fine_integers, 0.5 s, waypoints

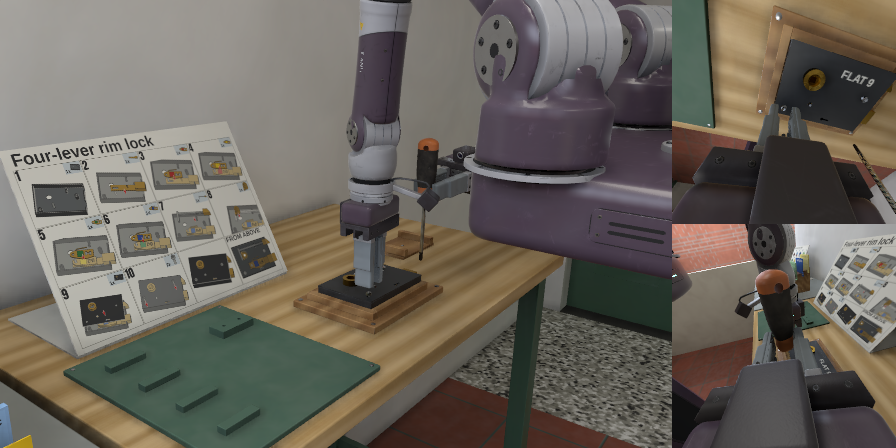R 339 -118 179, 17 98 -11, 98 -17 3, 28. L 363 14 61, 0 0 -100, 8 -100 0, 17. Base. Camera -158 789 424, 58 -76 -29, -79 -61 1
33908,-11803,17852,-14124,-12212,-12992,2805,36344,1411,6126,-31389,-1238,-22,1701,0,0,0

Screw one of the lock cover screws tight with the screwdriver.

34025,-11369,17844,-14125,-12206,-12995,0,36342,1410,13958,-28005,-14193,-34,6991,-17,11,1
